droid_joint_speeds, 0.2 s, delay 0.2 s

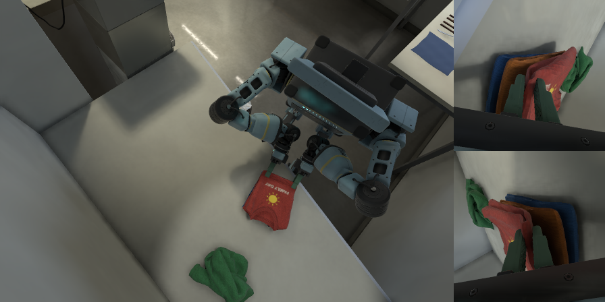R joints 126 16 -115 139 27 -98 30, 429 -41 72, 78 12 -61, -60 -9 -79, 11. L joints 134 9 -121 142 42 -105 55, 403 82 69, 77 9 -63, 62 9 78, 15. Torso joints 312. Base. Camera 863 -68 1117, -36 -16 -92, -57 82 8

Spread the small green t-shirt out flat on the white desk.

[0.02, 0.03, 0.09, 0.02, 0.18, 0.04, -0.05, 0.77, 0.02, 0.07, 0.09, 0.02, 0.11, 0.08, -0.07, 0.77, 0.000, 0.000, 0.000, 0.00]
